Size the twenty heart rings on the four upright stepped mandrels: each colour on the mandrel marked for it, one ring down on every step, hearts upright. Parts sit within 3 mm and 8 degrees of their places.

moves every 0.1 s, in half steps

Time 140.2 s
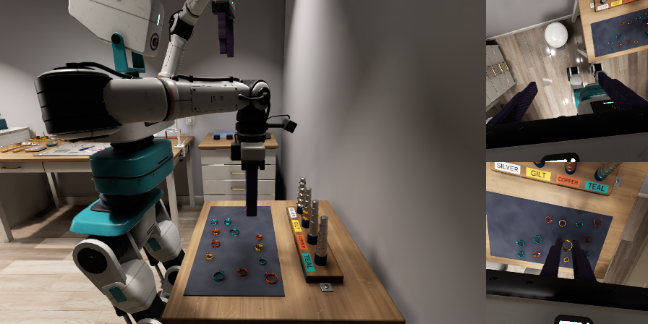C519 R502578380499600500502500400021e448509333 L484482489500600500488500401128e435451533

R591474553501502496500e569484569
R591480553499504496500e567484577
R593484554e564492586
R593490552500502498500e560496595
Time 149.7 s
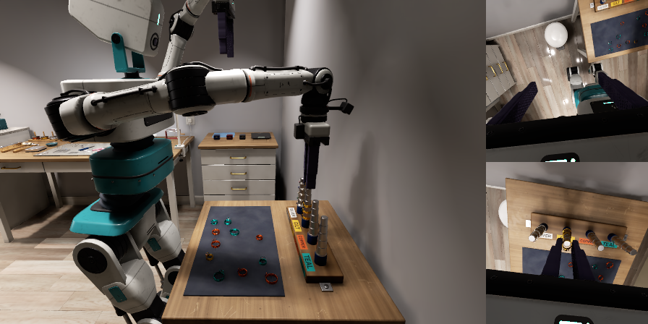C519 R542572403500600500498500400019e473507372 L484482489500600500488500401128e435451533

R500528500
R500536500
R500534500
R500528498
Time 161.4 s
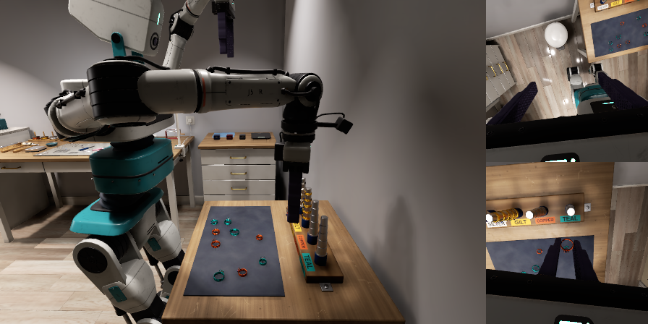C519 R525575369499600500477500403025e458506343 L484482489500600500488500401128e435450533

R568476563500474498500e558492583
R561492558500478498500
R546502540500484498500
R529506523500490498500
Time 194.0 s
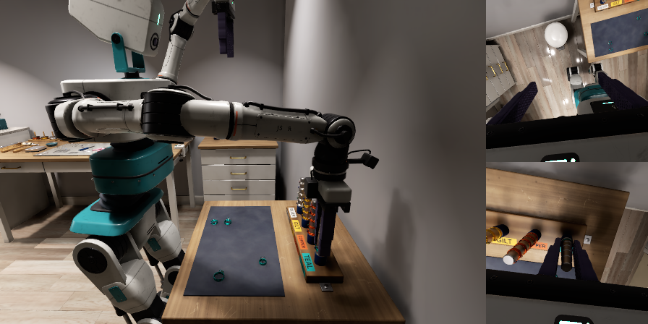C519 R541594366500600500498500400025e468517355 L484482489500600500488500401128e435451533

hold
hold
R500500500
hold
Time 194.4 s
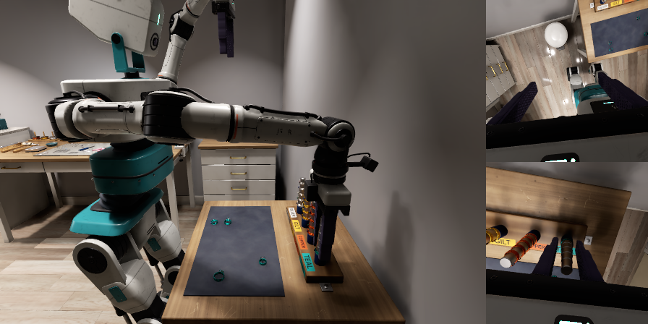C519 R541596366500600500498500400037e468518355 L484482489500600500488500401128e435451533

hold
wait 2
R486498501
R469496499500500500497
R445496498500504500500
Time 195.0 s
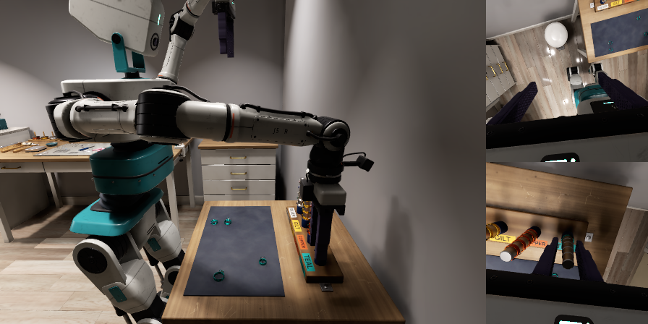C519 R539595366500600500498500400036e465517351 L484482489500600500488500401128e435451533

R422496498500512500500
R416496495502546500500
R417500493502582502500e443482443
R419504490503598504500e447484453
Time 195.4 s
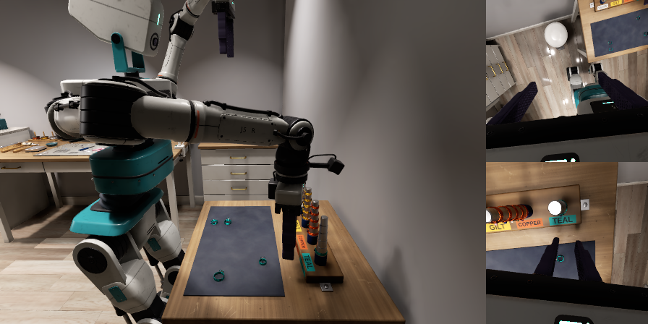C519 R520595365501600500465500406033e452513336 L484482489500600499488499401128e435450533

R421506490500600502500e445490457
R421508488500600502500e444496459
R421510488502600502500e442500462
R423510488502602502500
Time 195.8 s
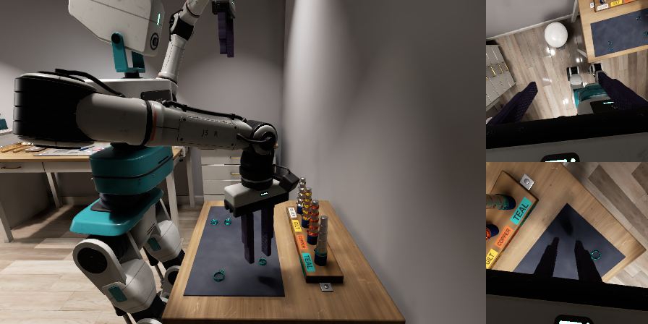C519 R503596362501600500410501457033e439511326 L484482489500600500488499401128e435450533

R423512488500600502500
R427514489500592502500
R437516491500582502500
R456512494500562502500
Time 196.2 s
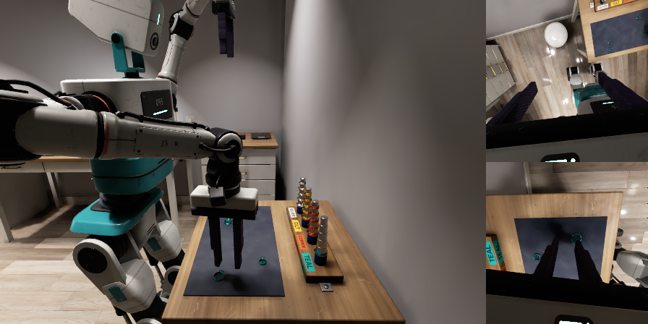C519 R489599360501600500402501519033e426514320 L484482489500600499488499401128e435450533

R473508497500538502500
R486504499500518502500
hold
hold
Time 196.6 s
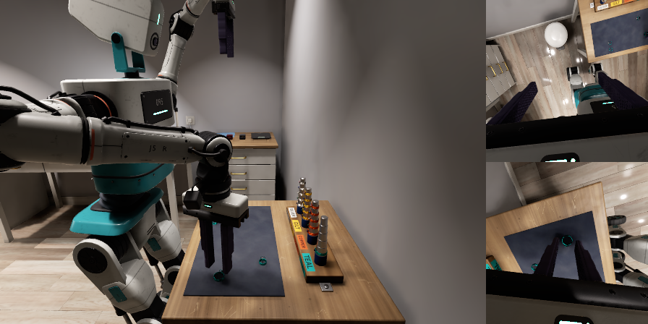C519 R483600360500600500410500543033e423515319 L484482489500600500488500401128e435450533

hold
R500516500500500500500e504498501
R498532500500502500500e502500500
R500532500
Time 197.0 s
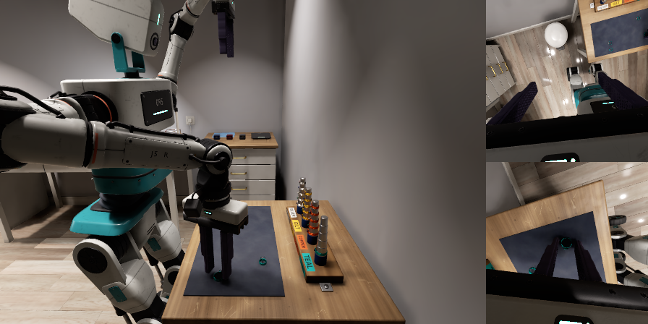C519 R483605360500600500410500544033e424515319 L484482489500600500488500401128e435450533

R502524500500502500467
hold
R500504500
R500500500
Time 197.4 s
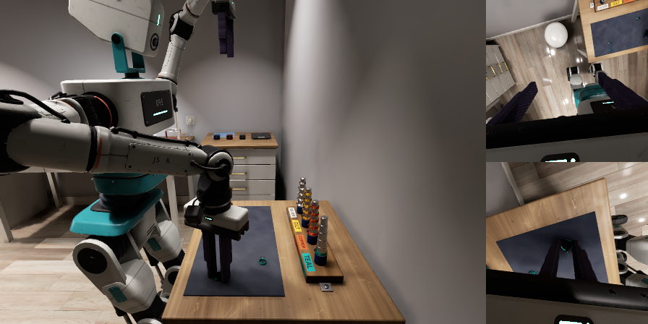C519 R483607359499600500410500544024e425516319 L484482489500600500488500401128e435451533

hold
hold
R500498500
R500486500
R502472502500494500500
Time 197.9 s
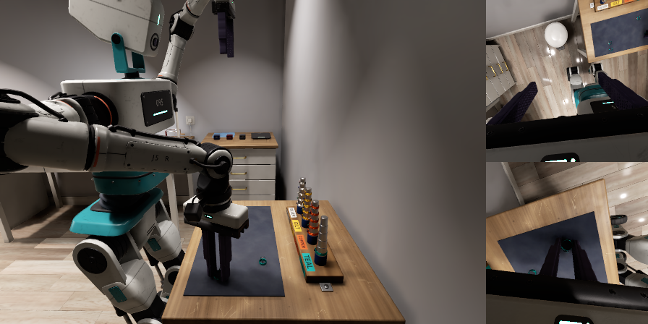C519 R483605360500600500410500544023e424516319 L484482489500600500488500401128e435451533

R513448502500470500500
R527428501500444500500
R548420506500424500500e531470515
R569422508500414500500e549466524
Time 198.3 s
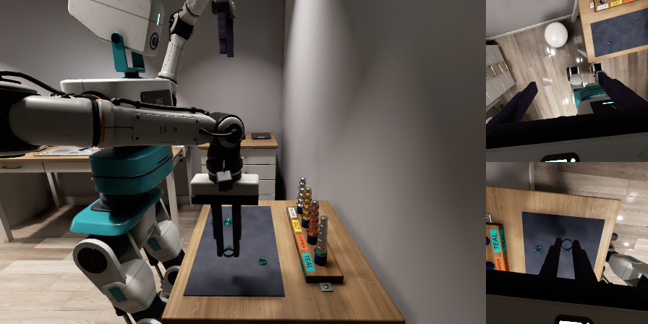C519 R491589360500600500400500499023e427512320 L484482489500600500488500401128e435450533

R583430509500412500500e563468533
R591440510500412500500e568472540
R597448511500410498500e572476548
R599456510500410498500e575484555
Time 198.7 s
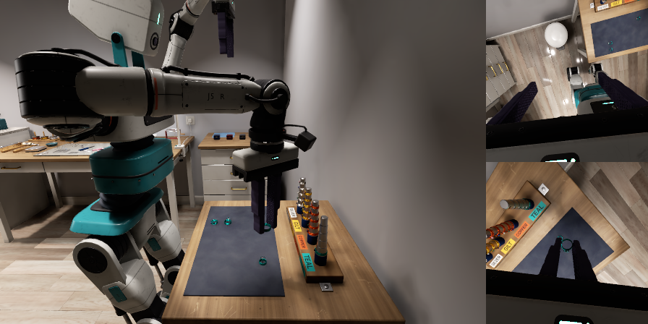C519 R512576363499600501423500436023e442505329 L484482489500600500488500401128e435450533

R602464512498410498500e577492563
R604474512498412498500e578500573
R599484510500418498500e573506578
R589494508499428496500
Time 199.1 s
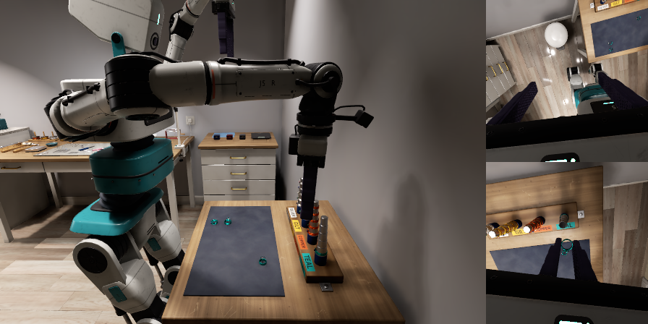C519 R534571365498600501477501403023e460505346 L484482489500600500488500401128e435450533

R566500504497448496500
R539502501497468496500
R518502499498484498500
R506502497500496498500
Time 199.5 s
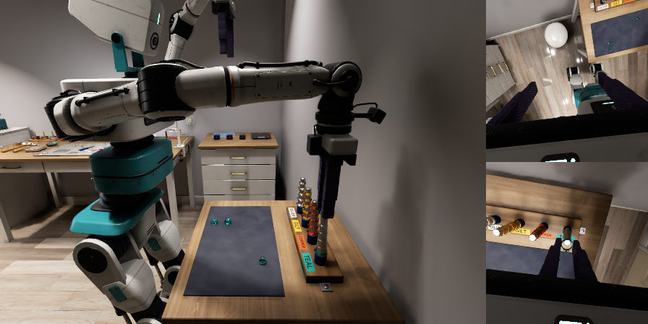C519 R541571366499600500499500400023e467507356 L484482489500600500488500401128e435450533

hold
hold
R500516500
R500532500
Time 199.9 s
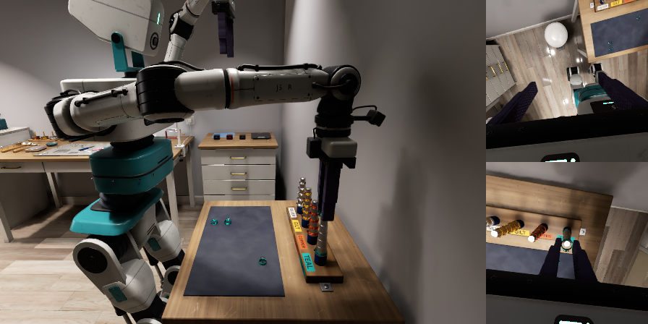C519 R541574366500600500498500400023e467508355 L484482489500600500488500401128e435450533

R500546500
R500554498
R500554498
R500546500
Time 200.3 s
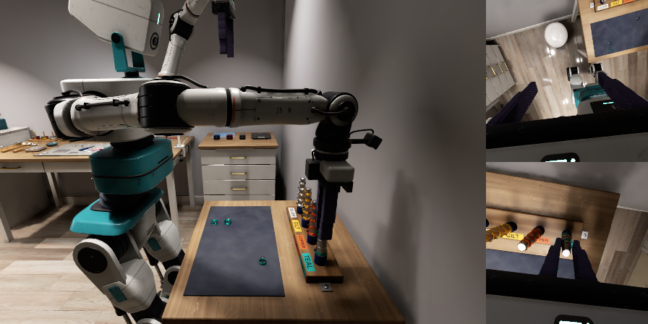C519 R541585366500600500498500400023e467513354 L484482489500600500488500401128e435450533

R500534502e504512501
R500528500e502504502
R500520500e502506500
R500514500500500500511
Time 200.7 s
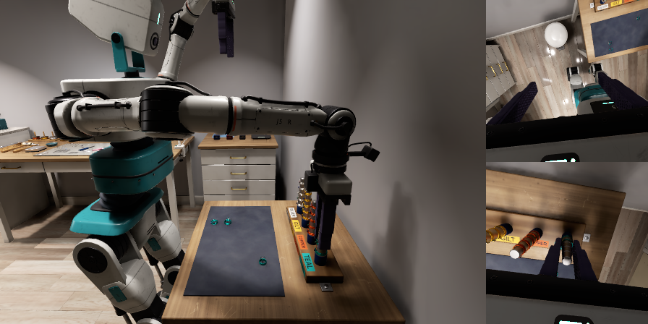C519 R541590366500600500498500400023e467516354 L484482489500600500488500401128e435450533

R500508500
hold
hold
hold
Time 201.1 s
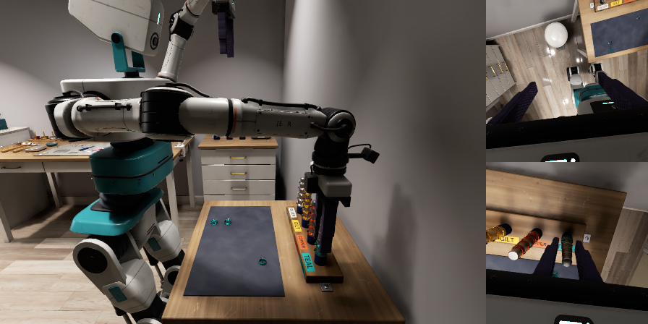C519 R541591366500600500498500400034e467516354 L484482489500600500488500401128e435450533

hold
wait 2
R486498501
R468496502500500500497
R441496511500504500500
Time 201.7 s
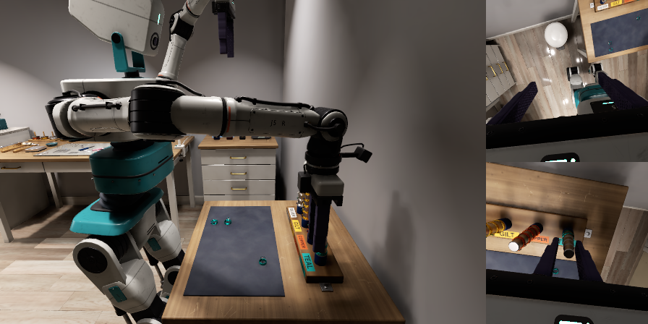C519 R536591366501600500498500400034e465515350 L484482489500600499488499401128e435450533

R418498527500512502500
R411502549500536502500e455478451
R416506566502560502500e470480471
R420510575502570502500e483486485
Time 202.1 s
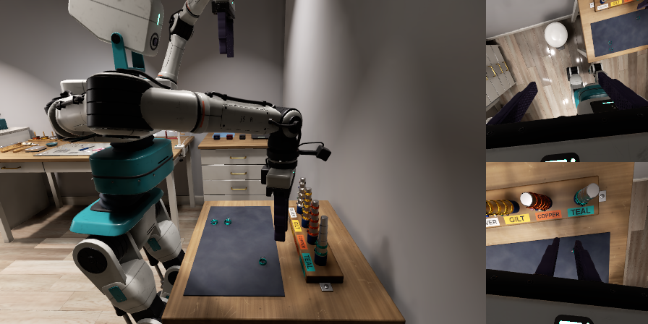C519 R518592378501600500466500406031e455511339 L484482489500600499488499401128e435451533

R423514581502572502500
R426516583503574504500
R428516584503574504500
R430518586500572502500e518490521
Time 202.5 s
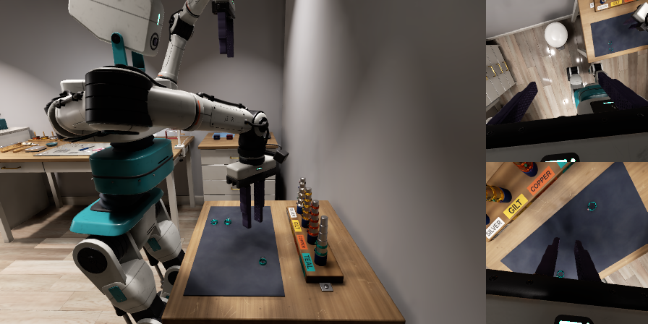C519 R503595394501600500426500433031e455509339 L484482489500600500488500401128e435451533

R430520584500572502500e523490528
R433520579502570502500e526498532
R438520572502564502500e526500532
R453516553502548502500
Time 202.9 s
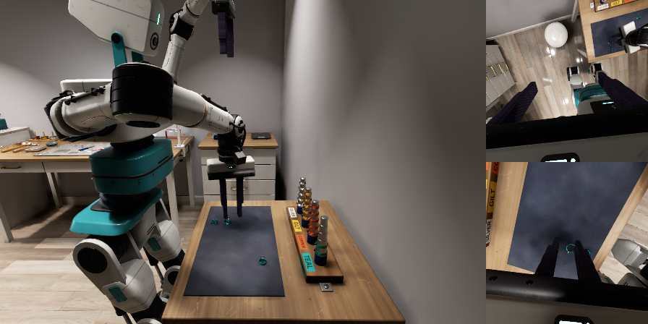C519 R489599411500600500402500479031e461508346 L484482489500600500488500401128e435450533

R471512532500530500500
R486506513500514500500
hold
R500500500
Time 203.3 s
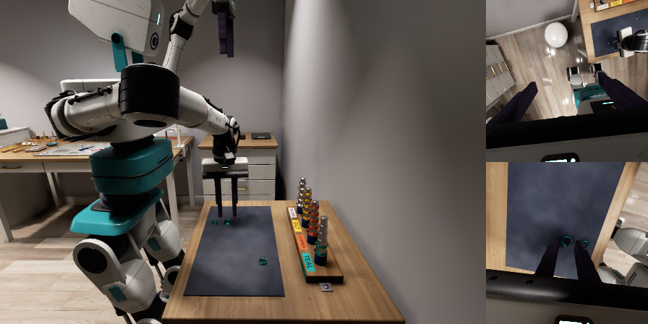C519 R485600415500600499400500493031e463508349 L484482489500600500488500401128e435450533

hold
R500502500
R500516500500502500500
R500530500500504500500
R500532500
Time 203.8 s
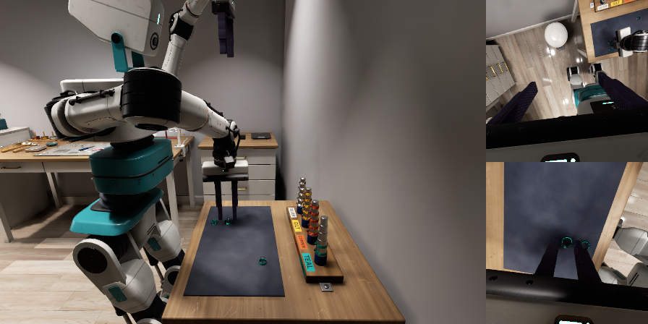C519 R485604416500600500400500494031e463510349 L484482489500600500488500401128e435450533

R502524500500502500469
R500512500
hold
hold
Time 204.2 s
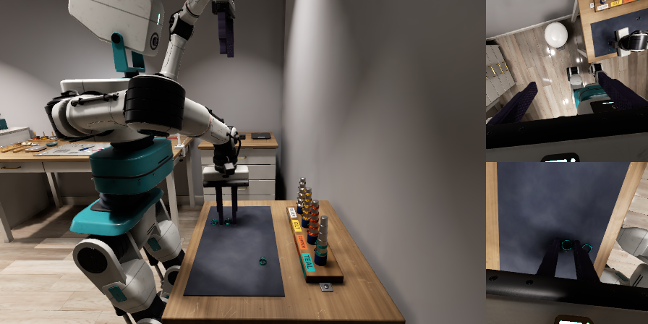C519 R485607416500600500400500495021e464512349 L484482489500600500488500401128e435450533

hold
hold
R500498500
R500486500
R502468498500496500500
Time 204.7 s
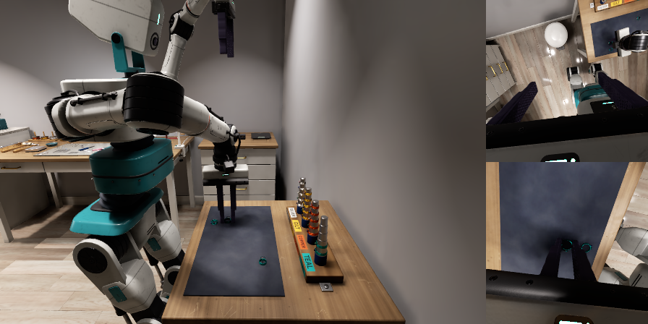C519 R485605415500600500400500495021e464511349 L484482489500600500488500401128e435450533

R514444487500476500500
R530426474500456500500e478464482
R546422461500444502500e473466476
R560430449500440502500e476480478
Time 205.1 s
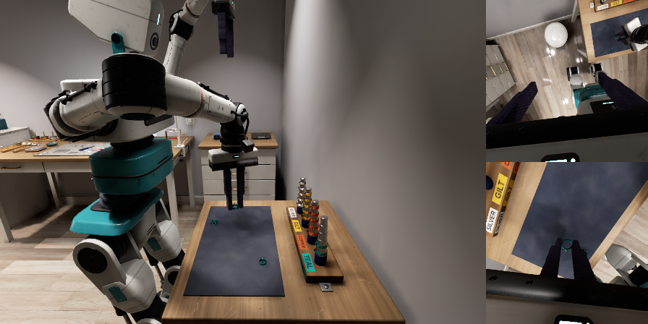C519 R492589409500600500408500461021e459505345 L484482489500600499488499401128e435450533

R569440441500438500500e480488481
R572448436498438498500
R575456433498438498500
R577462433498438500500
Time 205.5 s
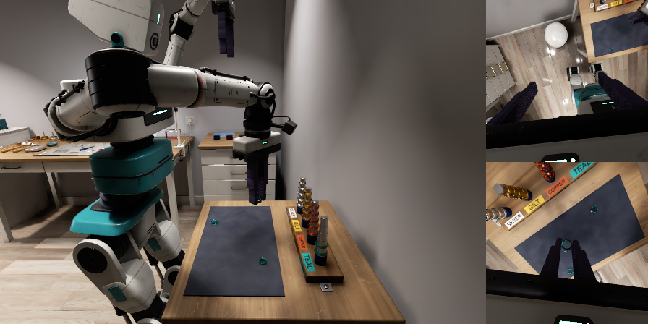C519 R509578394499600501436500424021e456504342 L484482489500600500488500401128e435450533

R579468431498438500500
R581472430500438498500
R583478430499438496500e518504519
R582484428497438496500e523504528
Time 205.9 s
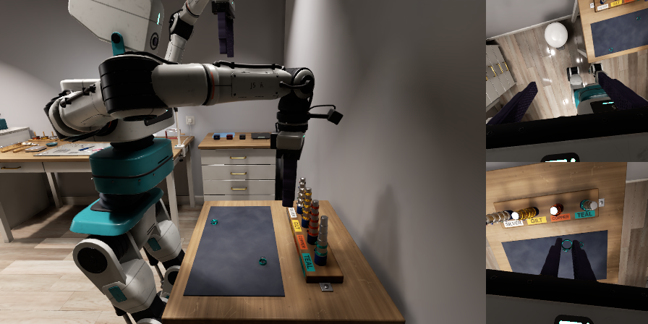C519 R524572381499600501472501404021e459505344 L484482489500600500488500401128e435450533

R579490431498440498500e531510539
R574496438498446498500e533510547
R555502454498460498500
R533502472497474496500
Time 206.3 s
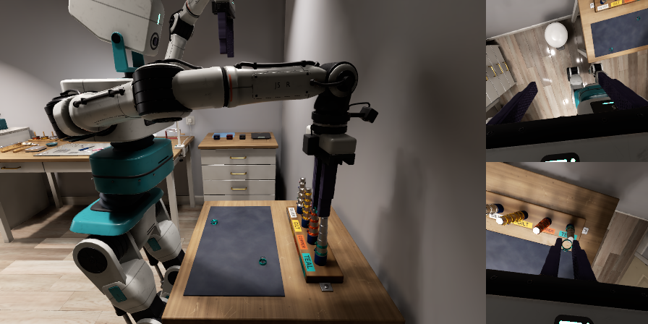C519 R540571367499600501512501401021e466507354 L484482489500600500488500401128e435450533

R516502487
hold
hold
R502500500
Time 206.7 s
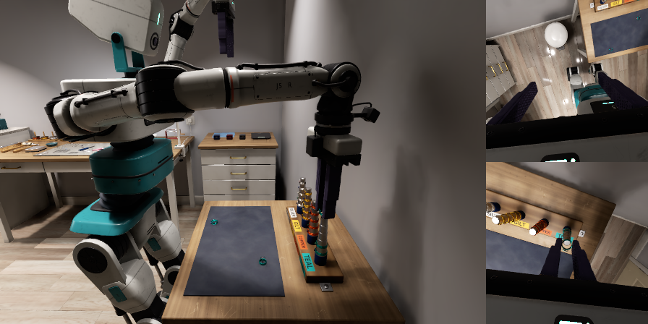C519 R541571366500600500515500401021e467508355 L484482489500600500488500401128e435450533

hold
hold
R500516502
R500532502
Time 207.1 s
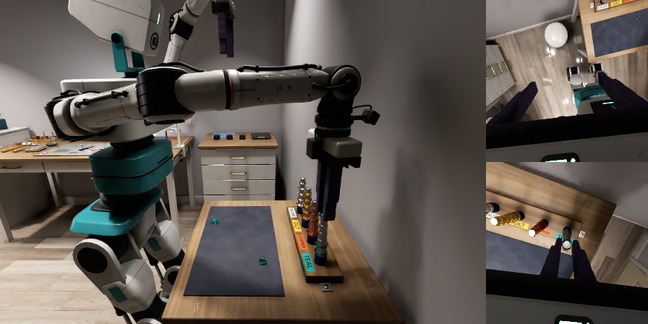C519 R541572366500600500515500401021e467509355 L484482489500600500488500401128e435450533

R500544500
R500548500
R500544500
R500536500
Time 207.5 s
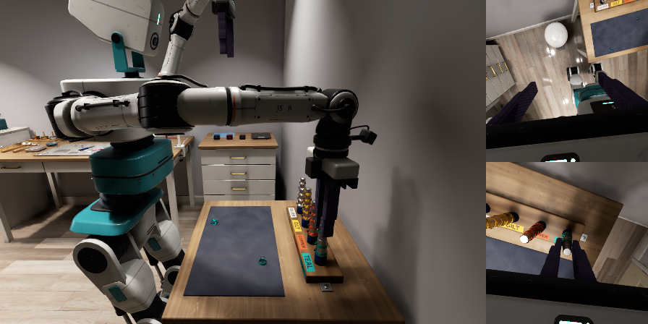C519 R541582366500600500515500401021e467513354 L484482489500600500488500401128e435450533

R500526500
R500518500500498500511
R500510500
hold
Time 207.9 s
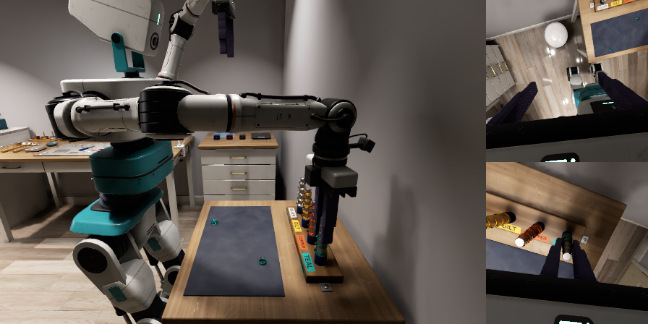C519 R541587366500600500516500401029e467515354 L484482489500600500488500401128e435450533

hold
hold
hold
R487498498
R471496497
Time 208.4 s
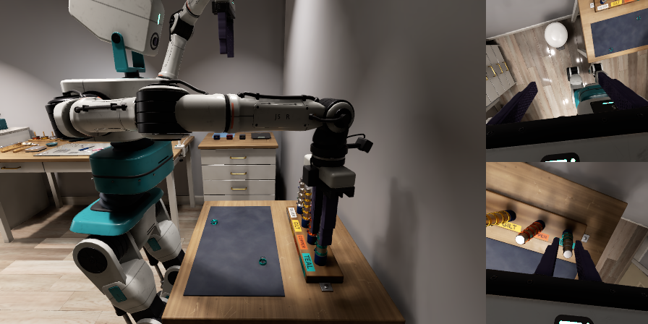C519 R539587366500600500516500401032e466515352 L484482489500600499488499401128e435450533

R445496500500500500497e462482446
R423498510
R411504534500492502500
R410510555501484504500
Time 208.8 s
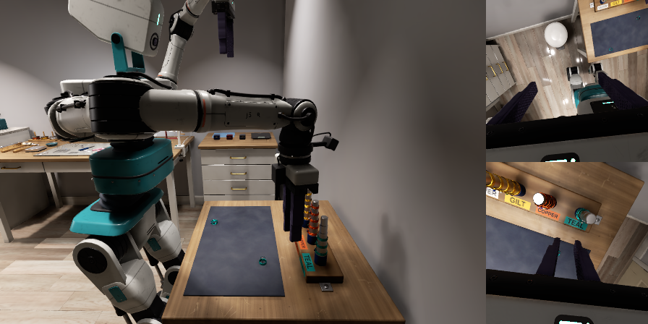C519 R525587369501600499518499402029e456512339 L484482489500600500488500401128e435451533

R412514567503482504500e470498471
R415518570502482502500e478496480
R418520574500482502500e490498492
R421520577500482502500e500502500
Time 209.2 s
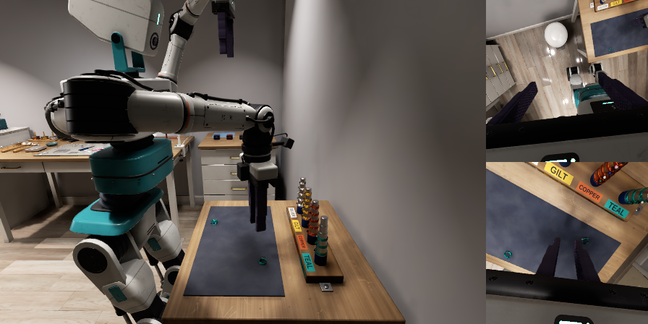C519 R504591386501600499533499406029e451512335 L484482489500600500488500401128e435450533

R423520577500480502500e507500507
R423522577503480504500
R425524579502482502500
R426524576500482502500
